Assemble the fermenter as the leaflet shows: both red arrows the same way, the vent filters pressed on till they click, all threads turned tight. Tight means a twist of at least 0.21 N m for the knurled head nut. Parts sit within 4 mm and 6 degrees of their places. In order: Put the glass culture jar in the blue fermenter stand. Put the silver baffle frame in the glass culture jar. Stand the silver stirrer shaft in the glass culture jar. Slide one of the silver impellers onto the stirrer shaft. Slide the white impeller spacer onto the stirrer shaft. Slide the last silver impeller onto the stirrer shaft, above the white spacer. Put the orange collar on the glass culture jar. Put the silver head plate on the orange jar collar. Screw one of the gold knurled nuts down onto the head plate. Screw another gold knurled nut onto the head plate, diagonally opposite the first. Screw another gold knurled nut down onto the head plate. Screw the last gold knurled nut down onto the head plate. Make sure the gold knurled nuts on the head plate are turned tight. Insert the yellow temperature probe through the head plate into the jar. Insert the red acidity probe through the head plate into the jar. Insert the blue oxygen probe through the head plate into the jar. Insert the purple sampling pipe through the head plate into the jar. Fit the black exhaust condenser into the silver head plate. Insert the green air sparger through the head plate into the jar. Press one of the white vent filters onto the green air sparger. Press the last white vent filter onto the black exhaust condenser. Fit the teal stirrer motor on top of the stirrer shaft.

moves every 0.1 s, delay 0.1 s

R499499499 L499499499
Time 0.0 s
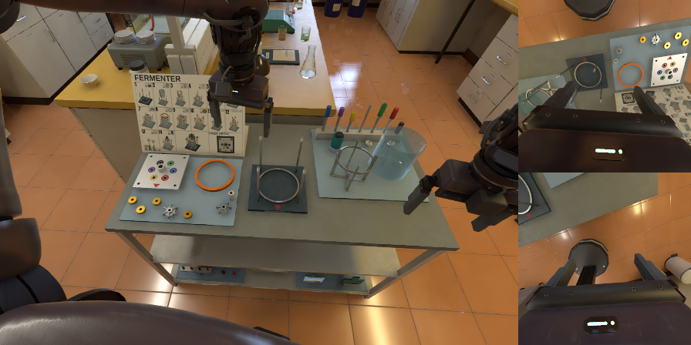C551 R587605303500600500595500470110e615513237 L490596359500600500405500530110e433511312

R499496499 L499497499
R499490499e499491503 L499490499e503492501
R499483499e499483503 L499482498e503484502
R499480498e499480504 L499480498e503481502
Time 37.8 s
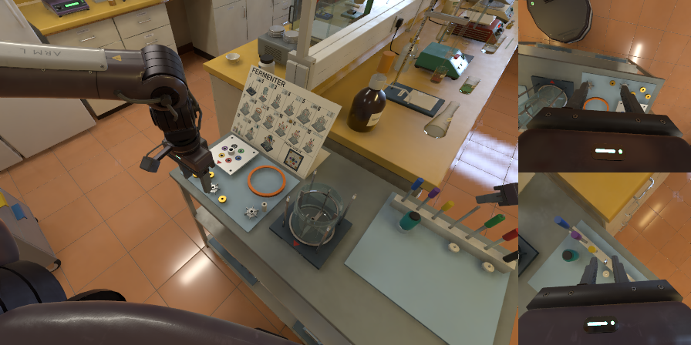C551 R651638334498591542600500506026e626548238 L462623340500600500422500562061e401528305

hold
R499507499
R499516499500501501500
R500521499
R500521499500500500500
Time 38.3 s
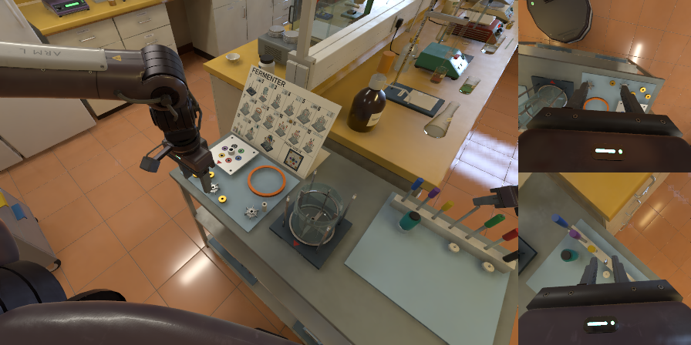C551 R651641334497591542600500505026e626550239 L462623340500600500422500562061e401528305

R499517499
R498513499
R499506499
hold
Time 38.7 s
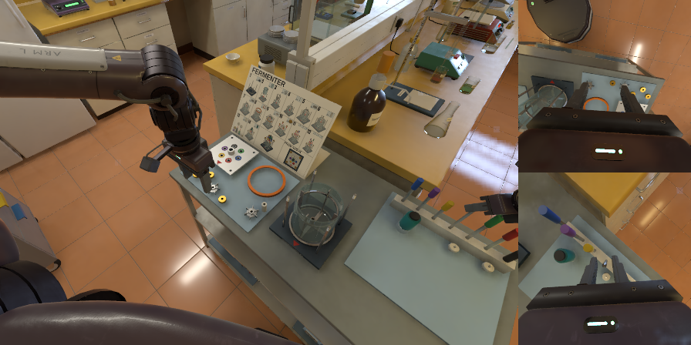C551 R651650334497591542600501506026e625554241 L462623340500600500422500562061e401528305

hold
R499499498500500500473
hold
hold
hold
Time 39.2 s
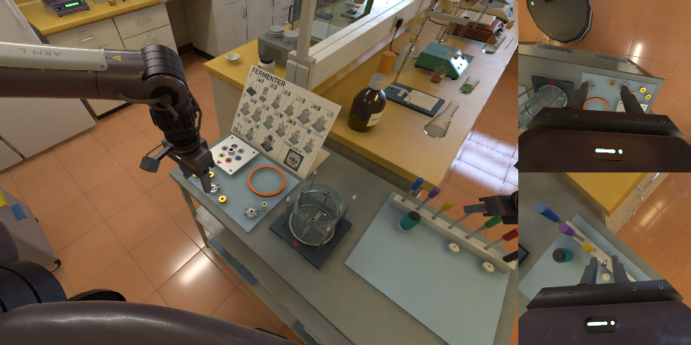C551 R651650334497591542600501505026e625554241 L462623340500600500422500562061e401528305

hold
hold
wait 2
R499489499
R499478499e501488500
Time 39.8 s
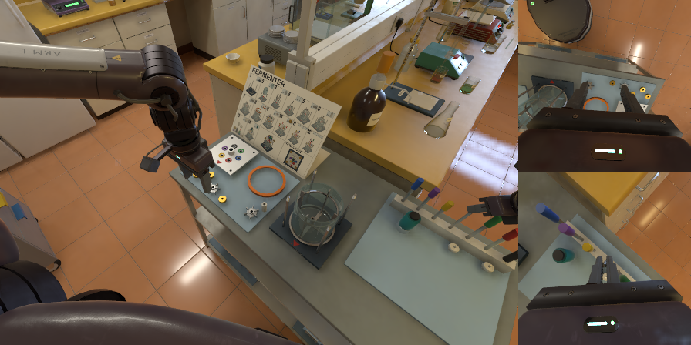C551 R651650334497591542600501505006e625554241 L462623340500600500422500562061e401528305

R499470499
R498467499
R498464499
R498460499
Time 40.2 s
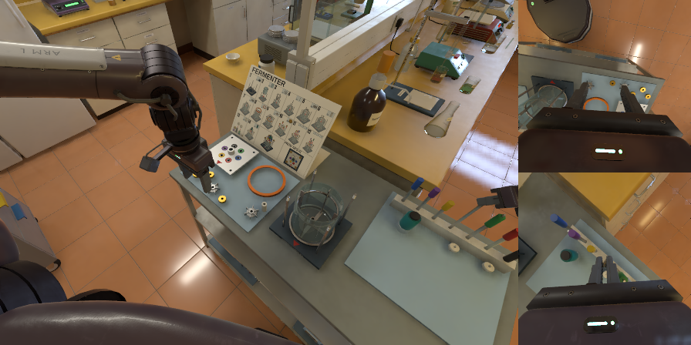C551 R651639334497591542600501505006e626548238 L462623340500600500422500562061e401528305

R491452500500499500500
R481450500
R463461501500498500500e499484495
R446475502500496500500e499489497
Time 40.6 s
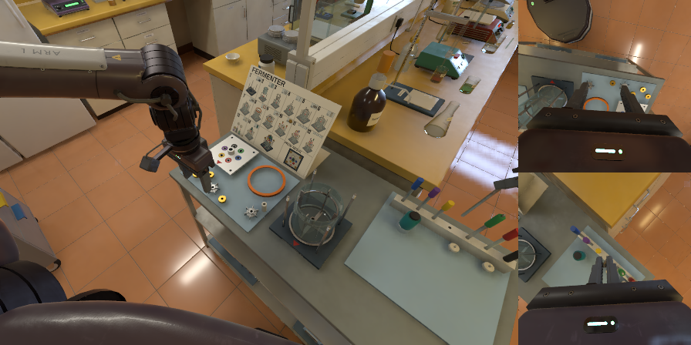C551 R647619334497591542600500506006e626542234 L462623340500600500422500562061e401528305

R439483503500495500500e498492502
R438486503500496500500
R438487502500496500500
R438487502500495500500
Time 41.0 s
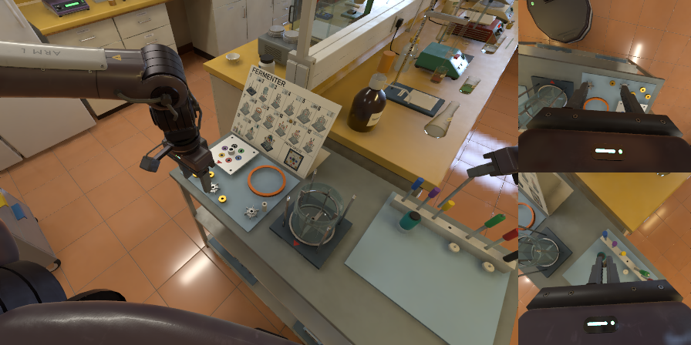C551 R623610336495591542599500512006e626538232 L462623340500600500422500562061e401528305

R438487502500495500500e493490518
R438488502500496500500e491488521
R438487503500496501500e488488525
R439487502500495501500e486489527
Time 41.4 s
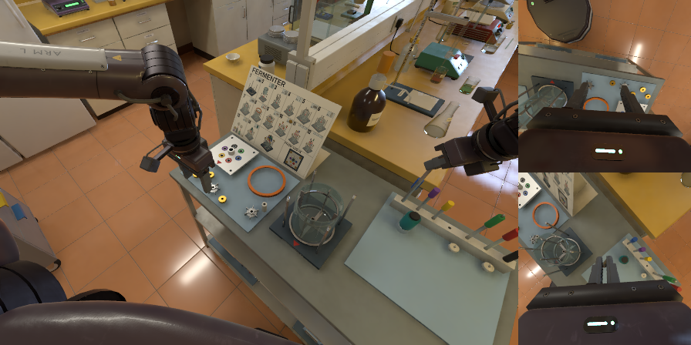C551 R595605338493591542598499519006e624534238 L462623340500600500422500562061e401528305

R439486502500495500500e484488528
R439488502500496500500e480488531
R439490502500496500500e477489533
R440495502500495500500e475491533
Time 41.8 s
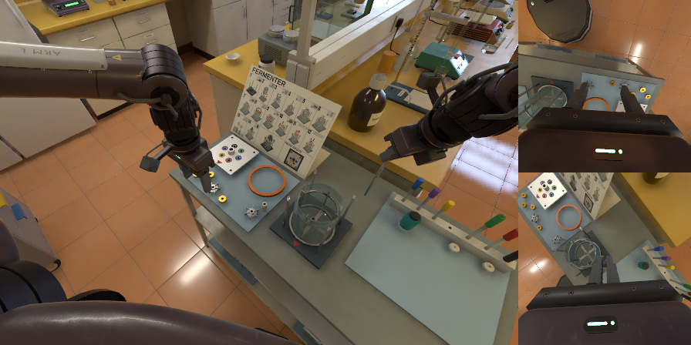C551 R568600340490591541597500525006e617528250 L462623340500600500422500562061e401528305

R448513501500496500500e477501532
R460533501500497501500e481511529
R478548500e490520521
R494555499e496526515
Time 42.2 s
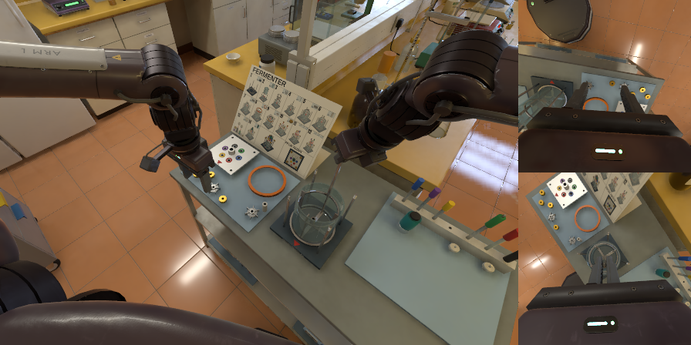C551 R547603341488591540595499530006e608528264 L462623340500600500422500562061e402528305

R501551498e498525511
R502542498
R502530498
R502519498
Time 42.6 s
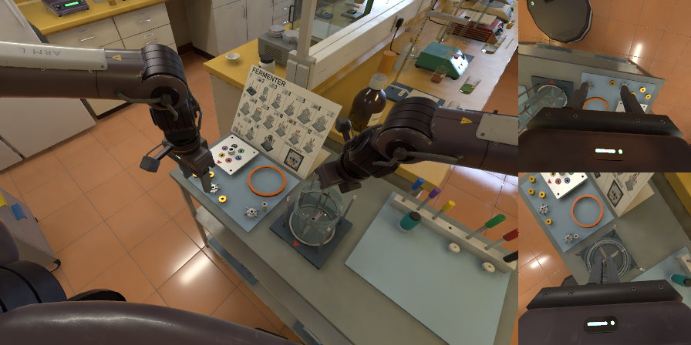C551 R543628341487591540595500531006e606538269 L462623340500600500422500562061e401528305

R501510498
hold
hold
hold
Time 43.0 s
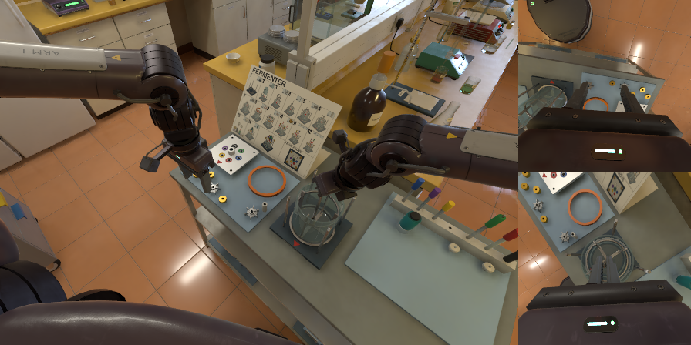C551 R543633341487591540595500531006e606542270 L462623340500600500422500562061e401528305

hold
hold
R502499498
R503499498
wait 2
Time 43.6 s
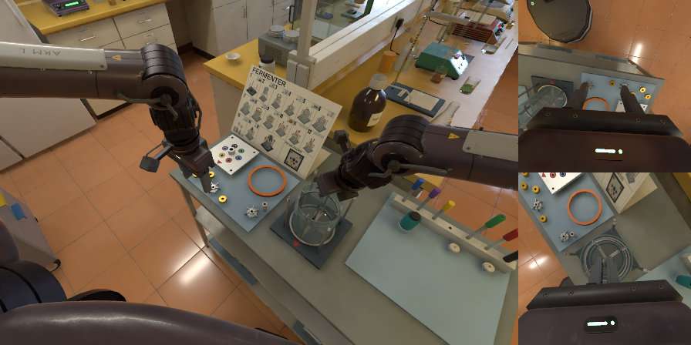C551 R544633341487591540595500531006e606542269 L462623340500600500422500562061e401528305

hold
R500500499
R500502499
R500504499
R500504500
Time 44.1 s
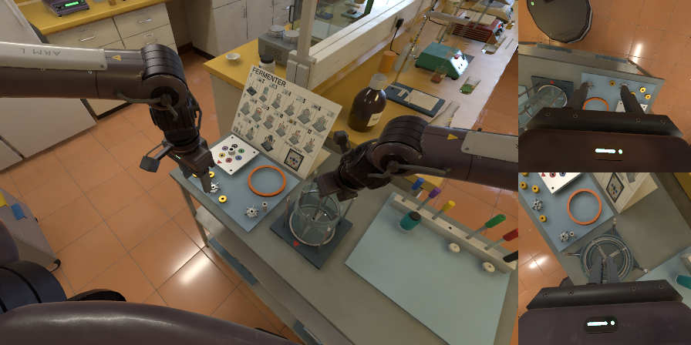C551 R544634341487591540595500531006e606542270 L462623340500600500422500562061e401528305

R501504500
R501504499
R500504498
R500504498
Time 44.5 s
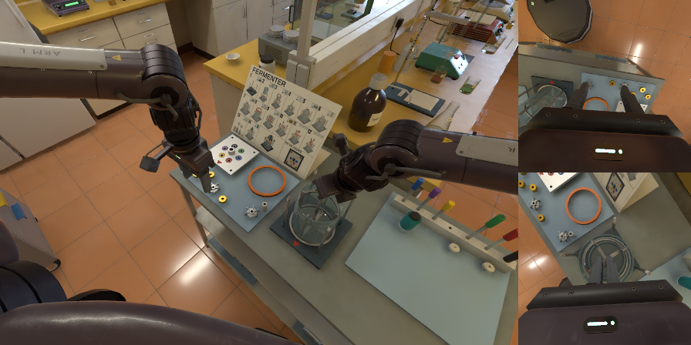C551 R544636342487591540595500531006e606543270 L462623340500600500422500562061e401528305

R500504499
R500504499
R501503498
R501501498
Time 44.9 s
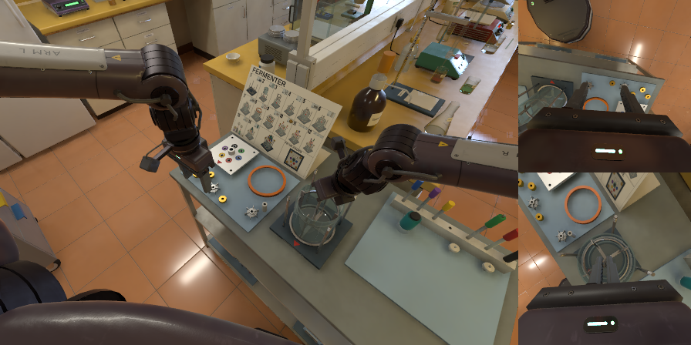C551 R543639342487591540595500531006e606545271 L462623340500600500422500562061e401528305

hold
hold
R501505499
R501510499
R500511498e496504504
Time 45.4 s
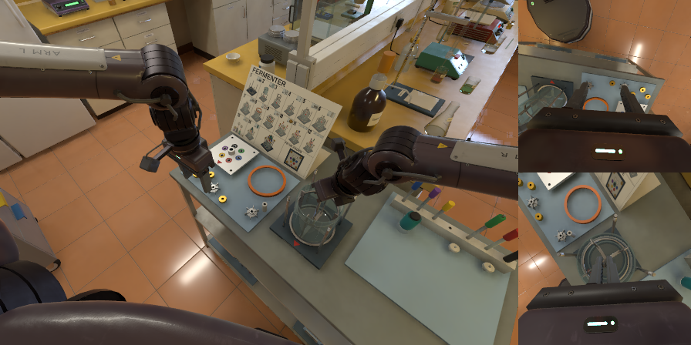C551 R544639342487591540595500531006e606546271 L462623340500600500422500562061e401528305

R500509498
R501507499
R501506499500500500513
hold
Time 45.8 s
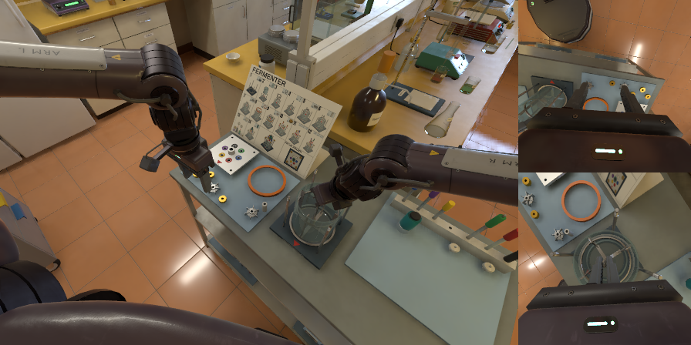C551 R543644342487591540595500531006e605547271 L462623340500600500422500562061e401528305

hold
hold
hold
hold
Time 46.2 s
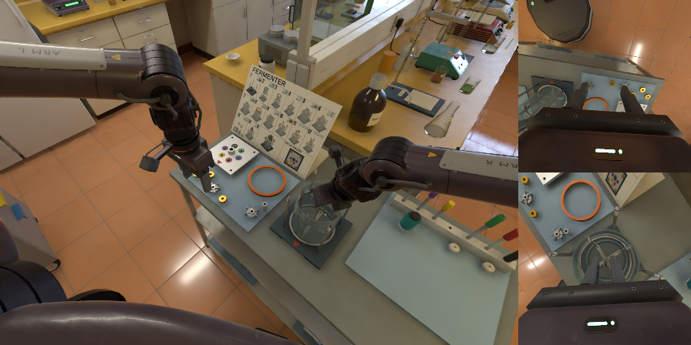C551 R544645342487591540595500531019e605548272 L462623340500600500422500562061e401528305

R500500498
hold
R500493499
R501482499
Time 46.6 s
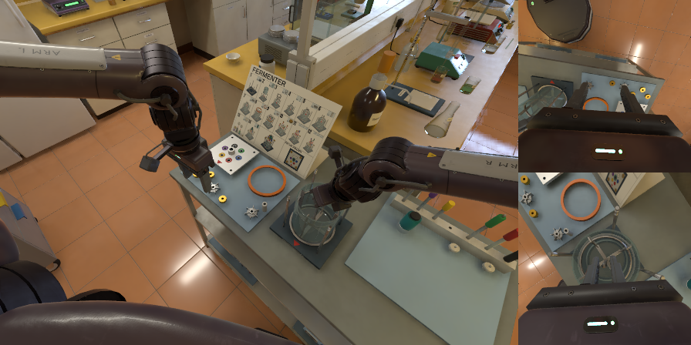C551 R543646342487591540595500531019e605548272 L462623340500600500422500562061e401528305

R501473499
R500468498500500500503e502484496
R509469491498501499500e505481492
R524474479495503498506e512483484
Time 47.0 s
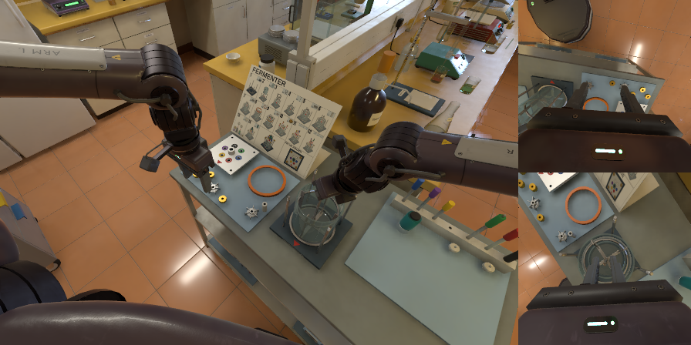C551 R544637342487591540595500531019e606543270 L462623340500600500422500562061e401528305

R538481468491505498500e518486476
R548486460489507497503e521488470
R552489457488508497500e521493468
R553490456487508497503e520494466
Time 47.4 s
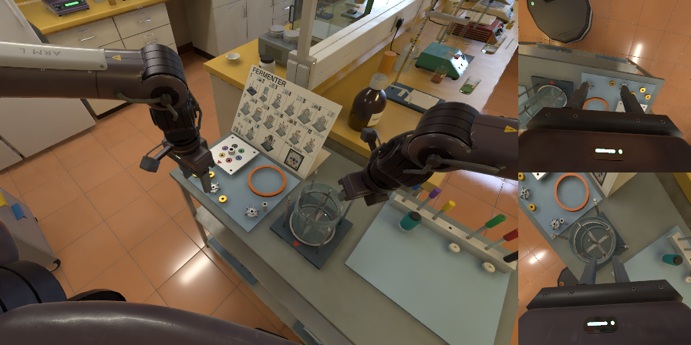C551 R558626329493595530597500524028e614536259 L462623340500600500422500562061e402528305

R552489456487507497500e518494465
R551489455487507498500e515498466
R548491458488507498500e512500469
R543493463489506498500e508496474
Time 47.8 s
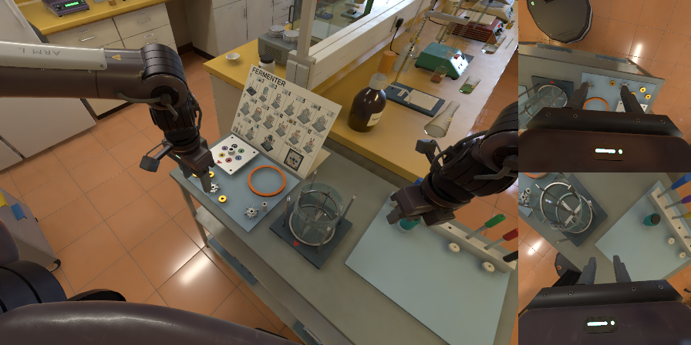C551 R581621310498599513599500513031e622534242 L462623340500600500422500562061e401528305

R530500473492505499500e503494485
R516510485495503499503
R507512494
R502506498
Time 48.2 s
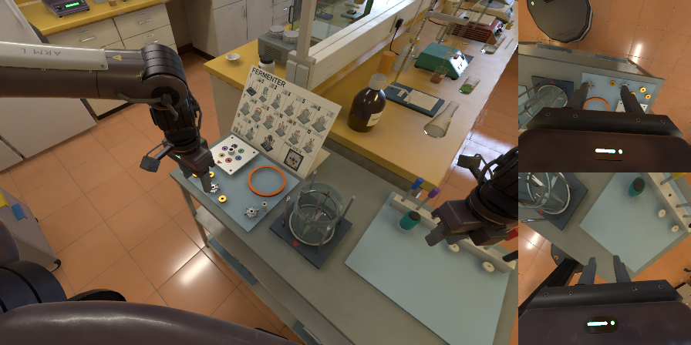C551 R594622299500600501600500506031e625533234 L462623340500600500422500562061e401528306

hold
hold
hold
hold
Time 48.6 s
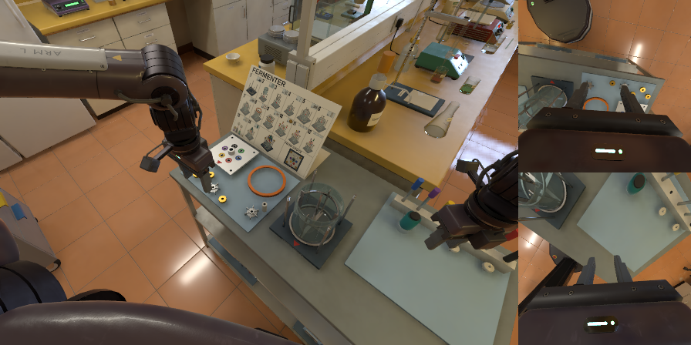C551 R595623298500600500600500506034e625534233 L462623340500600500422500562061e401528305

hold
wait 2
R498500499
hold
hold
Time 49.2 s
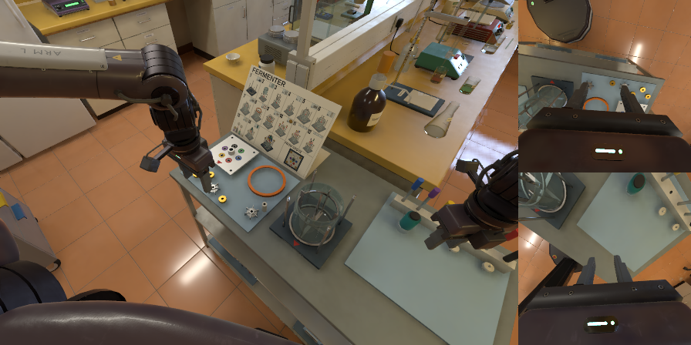C551 R595623298500600500600500506034e625534234 L462623340500600500422500562061e401528305

hold
B500502496
B502509485
B503517471
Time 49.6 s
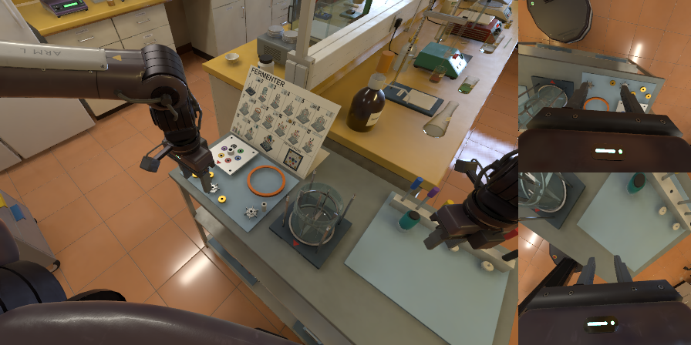C551 R594624298500600500600500506034e625534235 L462623340500600500422500562061e401528305

B505525458
B507532447
B508537438
B509540432
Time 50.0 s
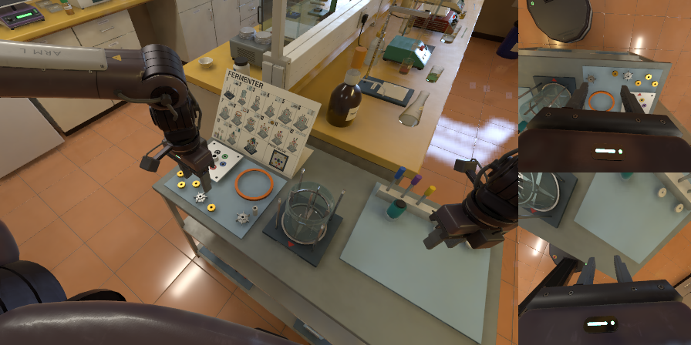C551 R594624299500600500600500506034e626534237 L462623340500600500422500562061e401528303

B510541429
B510540430
B509539433
B508535439
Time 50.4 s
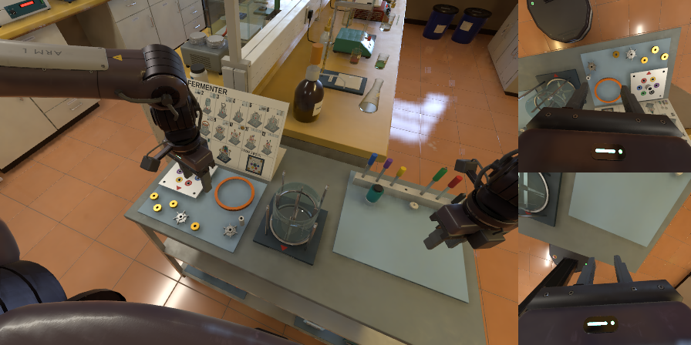C551 R595624298500600500600500506034e625534234 L462623340500600500422500562061e402528306

R500499499 B506530448
B505523460
B503516473
B501508487
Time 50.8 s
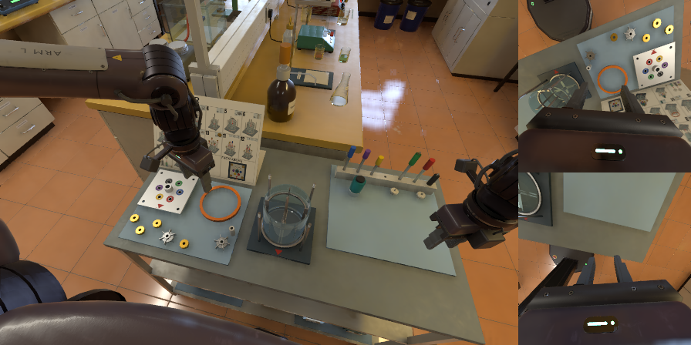C551 R595623298501600500600499506034e626534234 L462624340500600500422500562061e402528305

hold
hold
hold
hold
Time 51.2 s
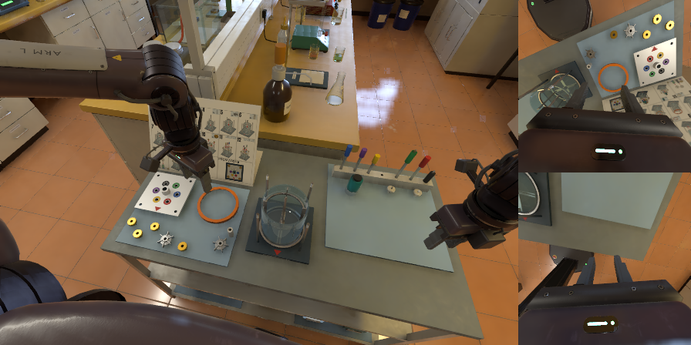C551 R594624298500600500600500506034e625534234 L462623340500600500422500562061e401528306

hold
hold
hold
hold
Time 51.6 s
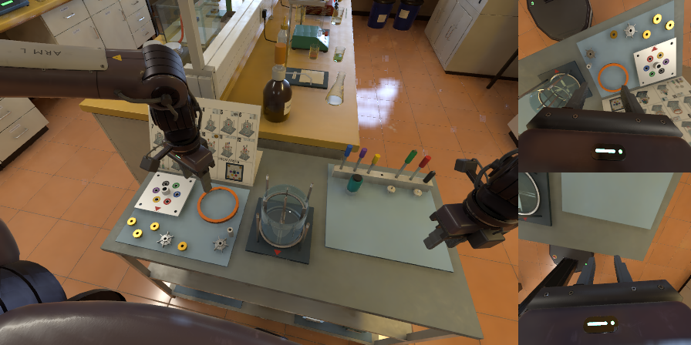C551 R595624298500600500600500506034e625534234 L462623340500600500422500562061e401528305

L503504493500506500500
L506511488500513500504
L509520482500520500500e504512508
L512528477501525500507e505517511
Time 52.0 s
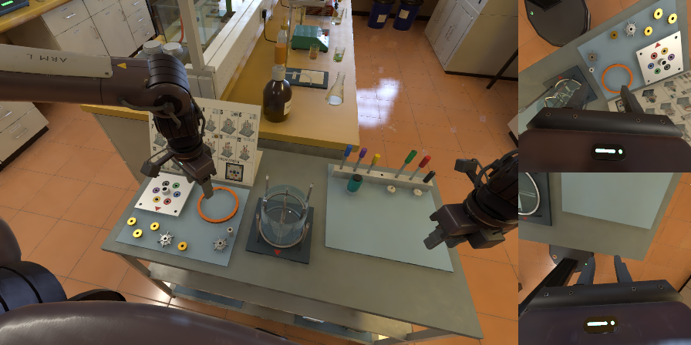C551 R594624298500600500600500506034e625534234 L464627337500600500431500572061e402529306

L512541475501527500500e506527514
L512551476500526500500e510538517
L509558482500519500500e510543515
L505559490500511499500e512538512
